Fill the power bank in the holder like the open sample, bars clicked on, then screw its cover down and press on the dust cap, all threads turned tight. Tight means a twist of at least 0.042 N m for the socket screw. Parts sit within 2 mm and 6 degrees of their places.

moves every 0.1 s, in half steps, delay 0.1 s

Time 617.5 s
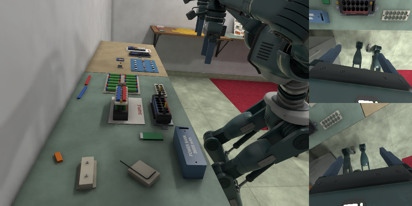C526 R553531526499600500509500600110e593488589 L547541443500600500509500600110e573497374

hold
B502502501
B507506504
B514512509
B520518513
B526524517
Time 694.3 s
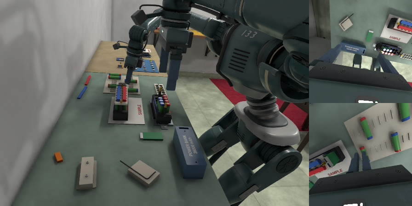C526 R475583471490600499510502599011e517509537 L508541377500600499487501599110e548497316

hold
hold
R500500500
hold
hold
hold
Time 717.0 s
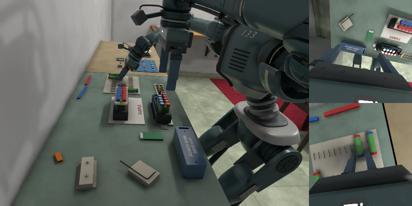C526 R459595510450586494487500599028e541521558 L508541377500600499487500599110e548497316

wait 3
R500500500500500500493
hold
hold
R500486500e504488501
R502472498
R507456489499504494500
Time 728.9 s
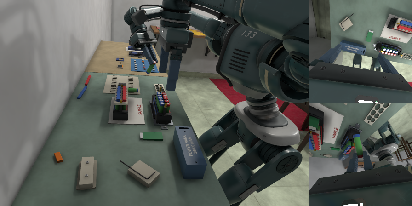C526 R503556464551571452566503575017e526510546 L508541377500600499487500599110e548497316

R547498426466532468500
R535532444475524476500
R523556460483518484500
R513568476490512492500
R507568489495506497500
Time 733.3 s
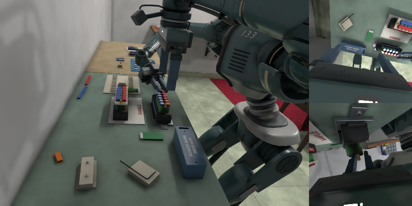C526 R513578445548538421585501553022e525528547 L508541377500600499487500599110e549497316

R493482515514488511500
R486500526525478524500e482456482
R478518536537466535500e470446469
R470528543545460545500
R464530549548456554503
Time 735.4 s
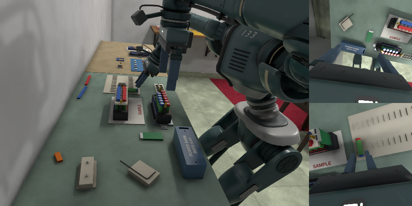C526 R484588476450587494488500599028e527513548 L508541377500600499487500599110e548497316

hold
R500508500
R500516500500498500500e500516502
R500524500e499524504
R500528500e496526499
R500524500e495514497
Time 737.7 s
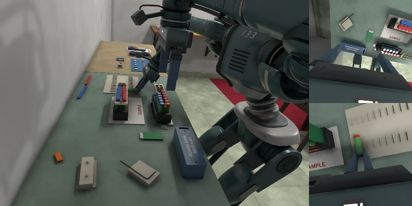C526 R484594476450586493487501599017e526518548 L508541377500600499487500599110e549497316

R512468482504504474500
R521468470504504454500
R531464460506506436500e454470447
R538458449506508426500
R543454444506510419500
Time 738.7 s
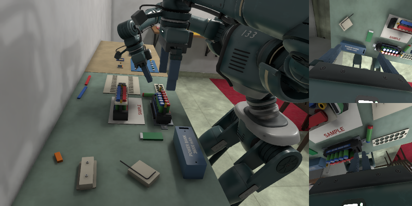C526 R500571454553585500499501600010e506512520 L508541377500600499487501599110e548497316

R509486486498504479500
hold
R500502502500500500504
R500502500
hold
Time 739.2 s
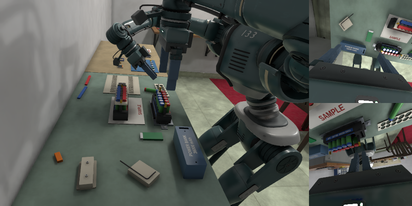C526 R504566449572569498502501600014e503515514 L508541377500600499487501599110e548497316

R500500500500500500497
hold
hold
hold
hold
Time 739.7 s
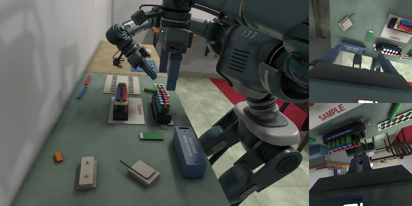C526 R504566449572569498502501600011e503515513 L508541377500600499487500599110e549497316

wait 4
R500500500500500500511
hold
hold
hold
R500498500
R500488500
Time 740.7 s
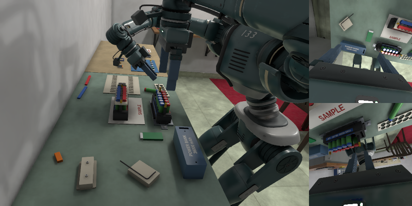C526 R504566449572569498502501600022e503515513 L508541377500600499487500599110e549497316

R500478502
R501476506501500504500
R501486513500502510500
R498510528500504520500
R496536544503506531500
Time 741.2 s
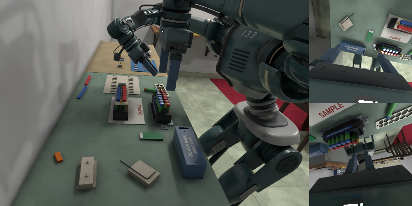C526 R504562451570572498502501600022e505512516 L508541377500600500487500599110e548497316

R496558563505508544500
R495570577504508554500e554490590
R495574585505508561500
R494570583507510559500
R495558571507508551500
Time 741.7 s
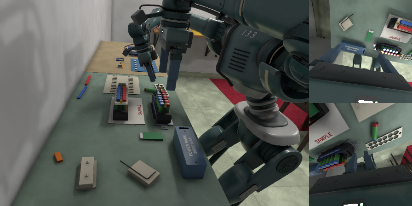C526 R502577468533594497509500600022e517511537 L508541377500600500487500599110e548497316

R494544554506506538500
R496530536505504526500
R499518522502502517500
hold
R499502504
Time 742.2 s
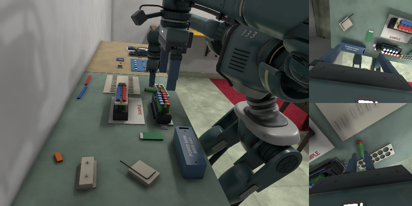C526 R501588482500600500515500599022e529515549 L508541377500600500487500599110e549497316

hold
hold
hold
R500506500
R500516500
R498524500
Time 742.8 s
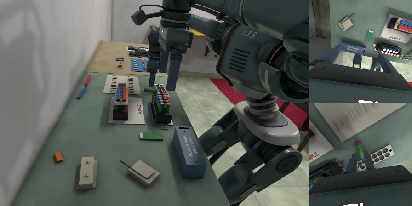C526 R501589482499600500515500599022e529515550 L508541377500600499487500599110e548497316

R498528500
R500524500
R500518500
R500510500e498496500
hold
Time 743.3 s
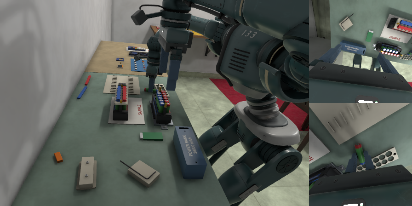C526 R501595482500600500515500599022e527517549 L508541377500600499487500599110e548497316

R500500500
hold
R500500500500500500489
hold
hold
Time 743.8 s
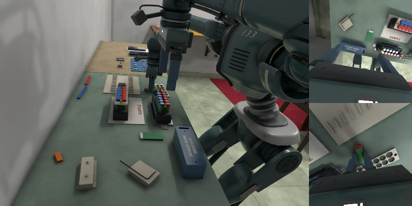C526 R501596482499600500515500599018e527517549 L508541377500600499487500599110e548497316

hold
hold
R500500500500500500493
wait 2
R500488500
R501478504
R498474518500504500500
R496476536500508500500
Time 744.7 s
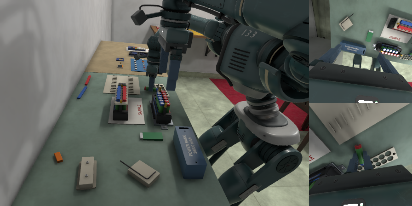C526 R501594482499600500515500599017e528516549 L508541377500600499487500599110e548497316

R496482563500510500500
R495486587500514500500
R493486607500518500500
R491488613502520500500
R491490605502518498500
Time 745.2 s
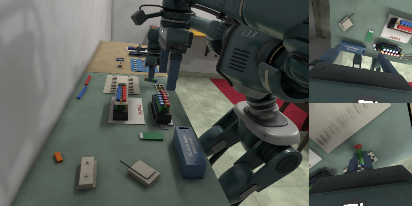C526 R500589502499600499526501596017e546519560 L508541377500600500487500599110e548497316

R492496590502516498500
R495514567502512500500
R499532543
R498534520500502500500
R499526506
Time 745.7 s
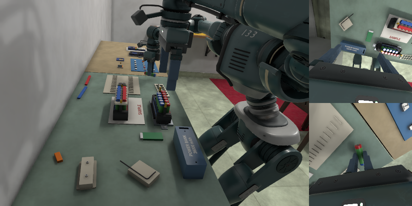C526 R498591523499600500538500592017e560524565 L508541377500600500487500599110e548497316

R500516500
hold
hold
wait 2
R500504500
R500506500
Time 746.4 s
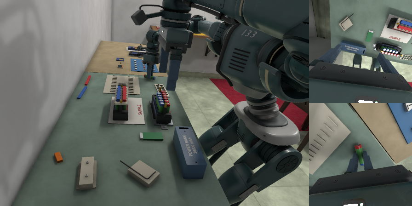C526 R498594524499600500538500592017e560524565 L508541377500600499487500599110e548497316

R500506500
R500504500
hold
R500502500500500500510
hold
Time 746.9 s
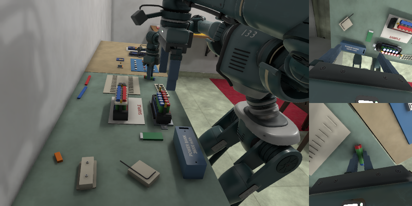C526 R498596524499600500538500592017e559524565 L508541377500600499487500599110e548497316

hold
hold
hold
hold
R500484500
R500470500500500500496
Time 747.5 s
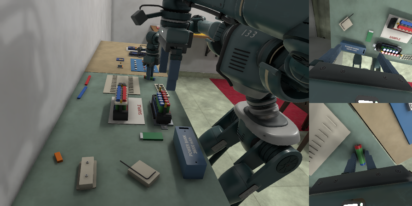C526 R498596524500600500538500592027e559524565 L508541377500600499487500599110e548497316

R500466500
R500470500
R500482500
hold
R500500500
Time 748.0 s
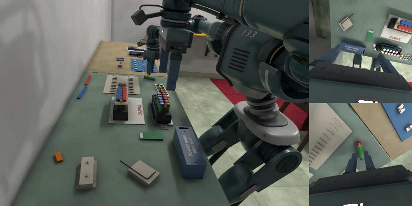C526 R498589524499600500538500592023e561524565 L508541377500600499487500599110e548497316

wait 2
R500508500
R500516500500502500500
R500524500
R500528500
R502526500
R500520500
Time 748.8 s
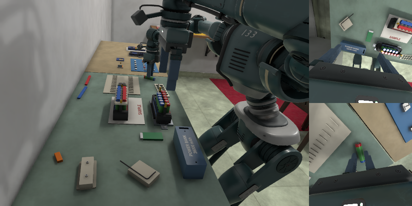C526 R498593524500600500539500592023e560524565 L508541377500600499487500599110e548497316

hold
hold
R500500500
R500500500500500500488
hold
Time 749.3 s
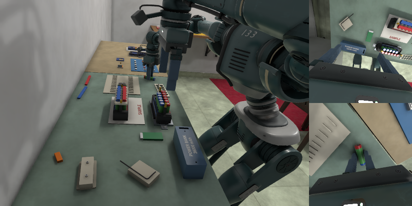C526 R498596524499600500539500592023e559524565 L508541377500600499487500599110e548497316

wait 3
R500500500500500500493
hold
hold
R500486500
R500474500
R500476500
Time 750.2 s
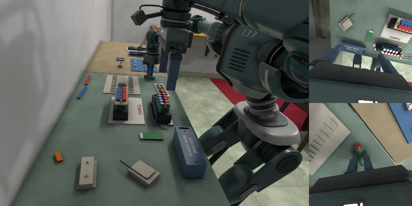C526 R498594524499600500539500592017e560524565 L508541377500600499487500599110e548497316

R498488500
R498506500
R498518500
R500516500
hold
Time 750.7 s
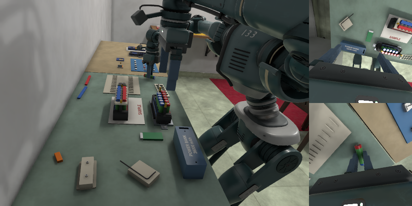C526 R498594524500600500539500592017e559524565 L508541377500600499487500599110e548497316

hold
hold
R500502500
R500504500
R500506500
R500506500
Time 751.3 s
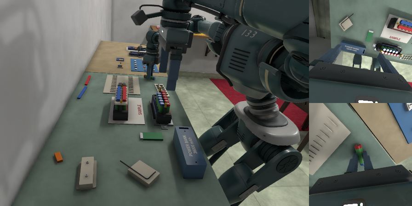C526 R498595524500600500539500592017e559524565 L508541377500600499487500599110e548497316

R500506500
hold
R500500500500500500510
hold
hold
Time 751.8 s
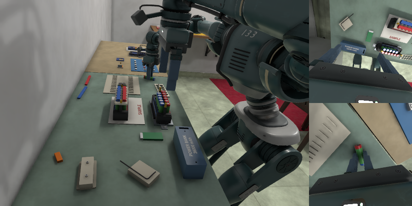C526 R498596524500600500539500592022e559524565 L508541377500600499487500599110e548497316

hold
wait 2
R500486500
R500472500500500500496
R500466498
R500468498
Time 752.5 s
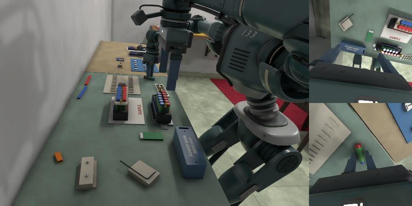C526 R498593524499600500539500592024e560524565 L508541377500600499487500599110e548497316

R500482500
hold
hold
hold
hold
R502514500
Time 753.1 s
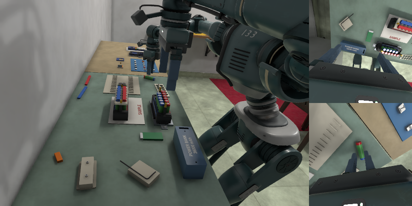C526 R498589523499600500539500592023e560524565 L508541377500600499487500599110e548497316

R502528502
R500532502
R500530500
R500520500
hold
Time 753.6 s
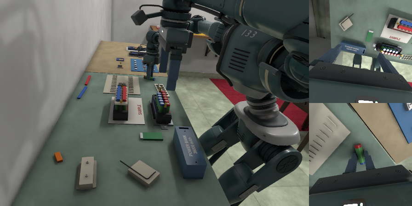C526 R498596524500600500539500592023e559524565 L508541377500600499487500599110e548497316

hold
R500498498500500500488
hold
hold
hold
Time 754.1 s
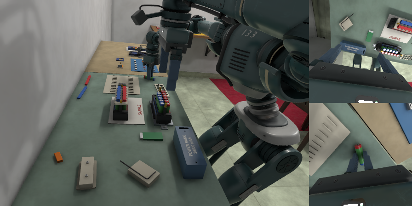C526 R498596524500600500539500592017e559524565 L508541377500600499487500599110e548497316

hold
R500500500500500500493
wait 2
R500486500
R500474500
R500476500
R502488500500498500500
R500506500
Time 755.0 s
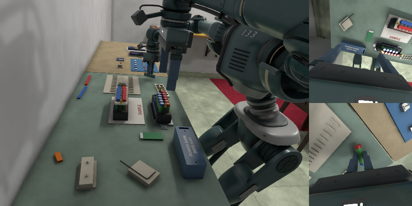C526 R498592524499600500539500592017e560524565 L508541377500600499487500599110e548497316

R500518500
R500516500
hold
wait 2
R500500500
R500504500
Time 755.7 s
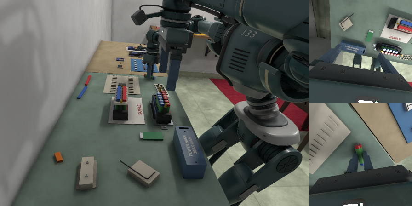C526 R498594524499600500538500592017e560524565 L508541377500600499487500599110e548497316

R500506500
R500508500
hold
hold
R500500500500500500510
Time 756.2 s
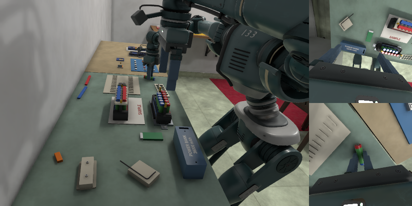C526 R498596524499600500538501592017e559524565 L508541377500600499487500599110e548497316

hold
hold
hold
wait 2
R500486500
R500472500500500500496
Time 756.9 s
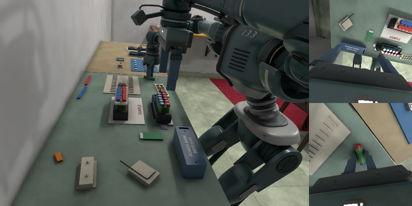C526 R498595524500600500538500592027e559524565 L508541377500600499487500599110e548497316

R500466500
R500470500
R500482500
hold
hold
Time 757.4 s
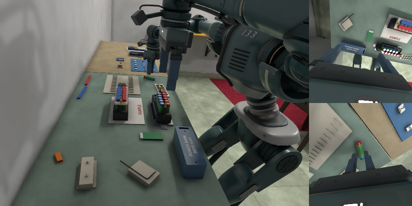C526 R498589524499600500538501592023e561524565 L508541377500600499487500599110e548497316

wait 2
R500508500
R500516500
R500524500
R498528500
R500526500
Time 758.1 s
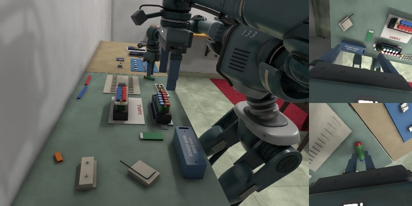C526 R498592524499600500538501592023e560524565 L508541377500600499487500599110e548497316

R500520500
R500510500
hold
hold
R500500500500500500488
hold
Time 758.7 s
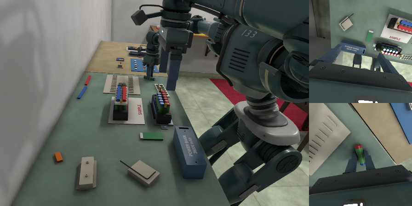C526 R498596523499600500538501592023e559524565 L508541377500600499487500599110e548497316

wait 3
R500500500500500500493
hold
hold
R500488500
R500476500
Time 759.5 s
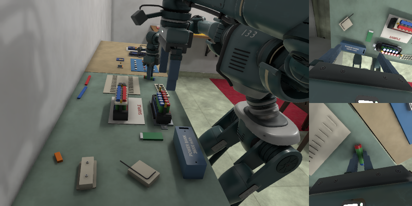C526 R498596523500600500538501592017e559524565 L508541377500600499487500599110e548497316

R500476500
R500486500
R500504500
R500518500
R500516500
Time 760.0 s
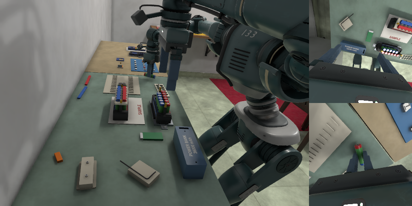C526 R498593524499600500538501592017e560524565 L508541377500600499487500599110e548497316

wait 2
R500500500
hold
R500502500
R500506500
R500508500
R500506500
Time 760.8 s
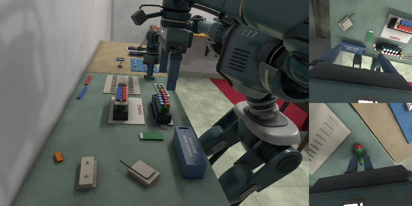C526 R498595524499600500538501592017e560524565 L508541377500600499487500599110e548497316

hold
R500502500500502500510
hold
R500500500
hold
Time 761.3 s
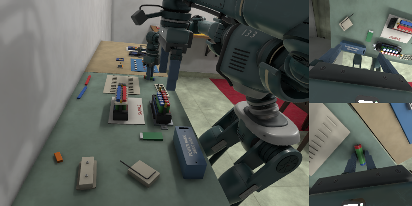C526 R498596524499600500539501592027e559524565 L508541377500600499487500599110e548497316

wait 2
R500486500
R500472500500500500496
R500466500
R500470500
R500480500
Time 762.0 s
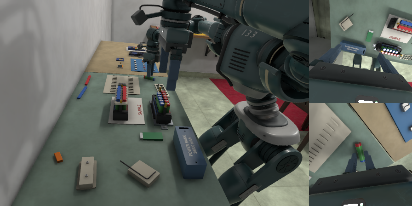C526 R498591523499600500539501592023e560524565 L508541377500600499487500599110e548497316

hold
hold
hold
hold
R500508500500498500500
R500518500
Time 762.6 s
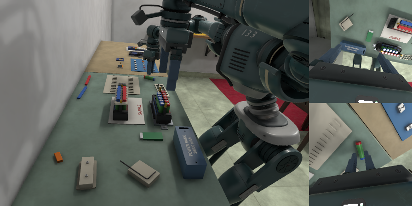C526 R498589523499600500539501592023e561524565 L508541377500600499487500599110e548497316

R500524502
R500528502
R500526500
R500518500
R500510500
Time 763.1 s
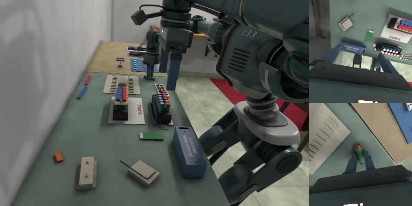C526 R498595524499600500539501592023e560524565 L508541377500600499487500599110e548497316

hold
hold
R500500500500500500488
hold
hold
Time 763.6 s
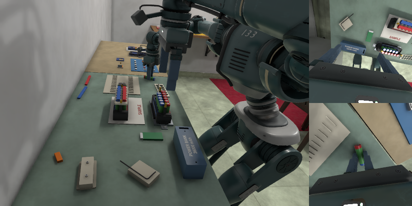C526 R498596524499600499539501592018e560524565 L508541377500600499487500599110e548497316

hold
hold
R500500500500500500493
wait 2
R500486500
R500474500
R498476498
hold
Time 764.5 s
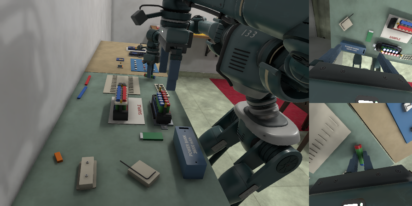C526 R498593524499600500538501592017e560524565 L508541377500600499487500599110e548497316

R500506500
R500518500
R500516500
hold
hold
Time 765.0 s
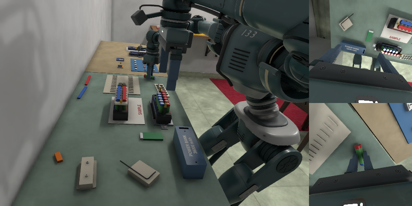C526 R498595523499600499539501592017e560524565 L508541377500600499487500599110e548497316

R500500500
hold
R500502500
R500506500
R500508500
R500506500
hold
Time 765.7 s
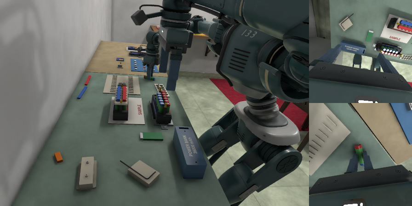C526 R498596524499600499539501592017e559524565 L508541377500600499487500599110e548497316

R500502500500500500510
hold
hold
hold
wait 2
R500484500
